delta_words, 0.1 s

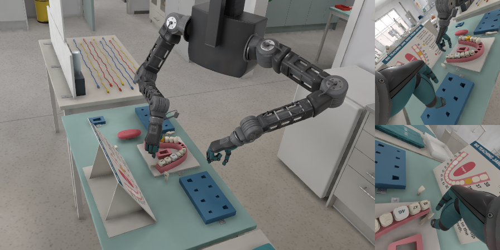R -55 995 1252, 3 100 5, -22 5 -97, 16, tips 14 25 124, 15 68 125, 7 44 75, -10 41 66. L 207 908 1116, -1 100 0, 100 1 -8, 29, tips 15 -16 125, 15 -76 126, 7 -44 75, -10 -40 66. Base. Camera 1082, 5 55 83, 100 -9 0

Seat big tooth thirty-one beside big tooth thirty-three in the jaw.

R left 8 up 2 near 5 tipnear 1 ccw 17 open 1t500500500i499501500m500499499r500500500 L right 0 open 1t500500500i500500500m500500500r500501499 B500500500
